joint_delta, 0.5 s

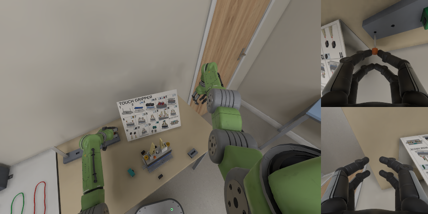R joints 21 60 26 3 146 107 35, 663 -421 201, 0 0 -100, -1 100 0, 22, tips 18 -19 146, 18 19 147, -18 19 146, -18 -19 146. L joints 10 -17 43 72 40 -68 -100, 614 207 95, 67 -20 -71, 26 97 -3, 8, tips 18 12 147, 18 -12 147, -18 -6 145, -18 6 145. Torso joints 826. Base. Camera 112 -17 822, 66 -14 -74, -21 -98 0

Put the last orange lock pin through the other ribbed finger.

R500500500500500500500499i500501500m500500500r500500500 L500495515509504478515492t500489495i500516493m500512494r500488494 B500500500
